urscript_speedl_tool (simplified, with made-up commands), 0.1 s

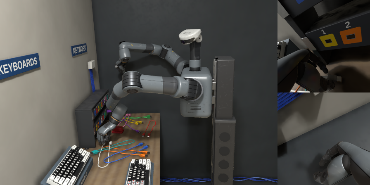R -137 306 1849, 21 85 49, -59 -29 76, 9, tips 25 28 124, 25 64 124, 6 44 75, -13 40 67. L -244 649 1376, -7 99 12, 85 0 52, 12, tips 25 -25 124, 25 -64 125, 6 -43 75, -13 -40 67. Base. Camera 674, -1 25 97, 100 5 0

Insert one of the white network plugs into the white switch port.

right: speedl(in_tool([0.000, 0.000, 0.000, 0.00, 0.00, 0.00]), a=5)
right: rq_move(229)
right: set_thumb([0.000, 0.000, 0.000])
right: set_index([0.000, 0.000, 0.000])
right: set_middle([0.000, 0.000, 0.000])
right: set_ring([0.000, 0.000, 0.000])
left: speedl(in_tool([0.009, -0.007, -0.012, -0.14, 0.62, 0.20]), a=5)
left: rq_move(224)
left: set_thumb([0.000, 0.000, 0.000])
left: set_index([0.000, 0.000, 0.000])
left: set_middle([0.000, 0.000, 0.000])
left: set_ring([0.000, 0.000, 0.000])
set_base([0.000, 0.000, 0.00])
